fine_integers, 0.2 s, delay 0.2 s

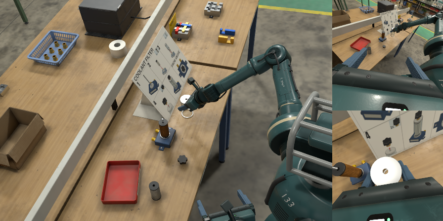R 454 -573 125, 61 -35 -71, -49 -87 1, 56. L 318 82 435, 28 -86 -44, -96 -29 -3, 110. Base. Camera 355 577 1390, 11 -66 -75, -99 -6 -9
45400,-57251,12479,26494,-6862,10769,5650,31842,8192,43486,17952,-13494,11447,11000,0,0,0

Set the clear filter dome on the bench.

43425,-59259,7196,26330,-7194,10722,4900,31830,8195,43496,17958,-13495,11450,11000,1,1,0
